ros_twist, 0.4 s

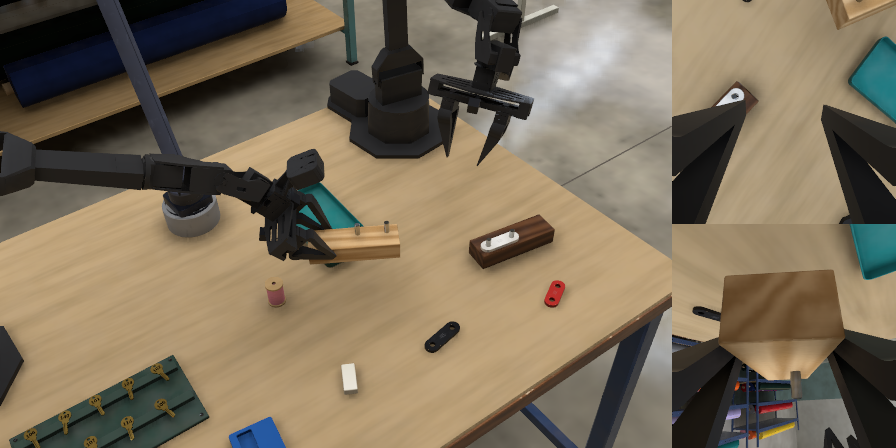R 321 80 912, 41 57 -71, -80 60 2, 45. L 391 299 1004, 6 -35 -93, -90 -43 10, 46. Camera 951 -354 1643, -60 43 -67, 63 77 -7

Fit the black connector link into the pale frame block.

right_twist: {linear: {x: -0.067, y: -0.065, z: 0.006}, angular: {x: -0.03, y: -0.02, z: -0.09}}
right_gripper: {position: 0.035}
left_twist: {linear: {x: 0.134, y: -0.166, z: -0.122}, angular: {x: 0.22, y: -0.06, z: -0.49}}
left_gripper: {position: 0.047}
